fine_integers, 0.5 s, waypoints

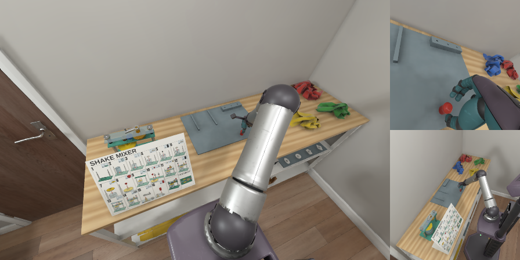R 528 -420 66, 1 0 -100, 78 -62 0, 33, tips 15 23 124, 24 71 126, 7 71 125, -10 40 66, -21 39 60. Base. Camera 15 122 833, 61 -24 -75, -37 -93 0
52771,-41964,6604,-28300,-13597,-103,3347,1457,2277,12418,2429,7113,12569,661,7135,12519,-958,4012,6582,-2131,3888,5956,0,0,0

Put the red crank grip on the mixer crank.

52777,-41879,3462,-28326,-13549,-111,2255,1457,2777,12419,2367,6389,12573,661,6634,12519,-957,4007,6553,-2084,3888,5900,6,17,9
